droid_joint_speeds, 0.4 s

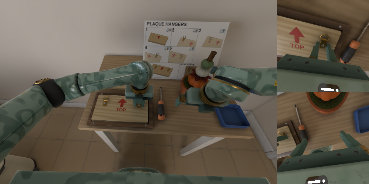R joints 103 55 -109 140 -145 95 66, 374 -209 118, 29 -3 -96, -9 -100 0, 110. L joints 69 12 -79 96 103 -119 -62, 422 5 36, 1 1 -100, -3 -100 -1, 24. Torso joints 338. Base. Head 1 54. Camera 140 2 516, 59 1 -80, 2 -100 0

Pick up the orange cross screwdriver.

[0.00, 0.00, 0.00, 0.00, 0.00, 0.00, 0.00, 0.00, 0.21, 0.04, 0.00, 0.14, 0.25, -0.08, 0.18, 0.78, 0.000, 0.000, 0.000, 0.000, 0.00, 0.00]
